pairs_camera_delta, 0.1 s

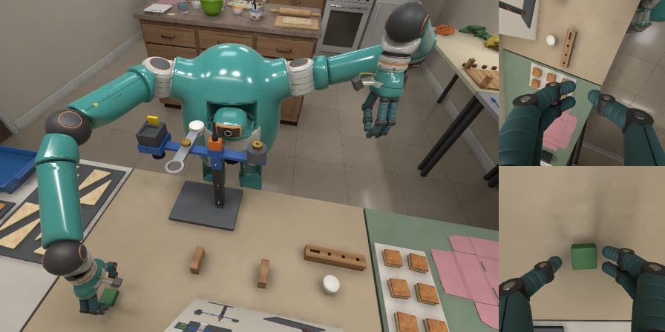R -392 349 685, -4 68 73, -12 72 -68, 52, tips 0 -35 146, 12 34 146, -12 34 147. L 309 -94 630, -2 82 57, -8 -57 82, 15, tips 0 16 145, 12 -16 147, -12 -16 147. Base. Camera 805, 4 -68 -73

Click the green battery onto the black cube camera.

R: position x=-3 y=+3 z=+2 grip=+1 thumb thumb_x=+0 thumb_y=+0 thumb_z=+0 index index_x=+0 index_y=+0 index_z=+0 middle middle_x=+0 middle_y=+0 middle_z=+0 | L: position x=+0 y=+0 z=+0 thumb thumb_x=+0 thumb_y=+0 thumb_z=+0 index index_x=+0 index_y=+0 index_z=+0 middle middle_x=+0 middle_y=+0 middle_z=+0
